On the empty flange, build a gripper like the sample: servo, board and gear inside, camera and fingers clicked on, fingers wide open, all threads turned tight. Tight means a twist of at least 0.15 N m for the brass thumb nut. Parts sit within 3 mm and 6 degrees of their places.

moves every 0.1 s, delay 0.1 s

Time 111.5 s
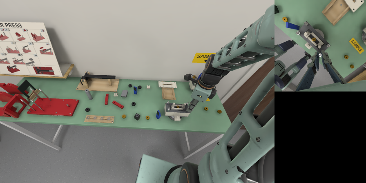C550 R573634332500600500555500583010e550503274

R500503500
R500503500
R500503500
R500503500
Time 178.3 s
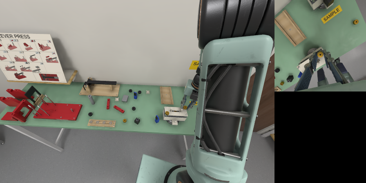C550 R574647343500600500592500461025e535514296

R500500500500475500500
R500500500500453500500
R500500500500443500500
R500500499499441500500
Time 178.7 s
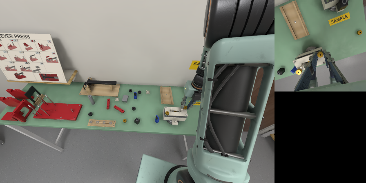C550 R574647343500600500600500508025e540512295

R500500500500441500500
R500500500500441501500
R500500499500441501500
R500500500500441500500
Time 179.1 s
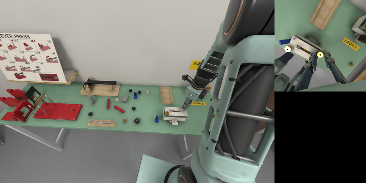C550 R574647343500600500565500576025e545512293

R500500500500441500500
R500500500500441500500
R500500500500442500500
R500500500500440500500
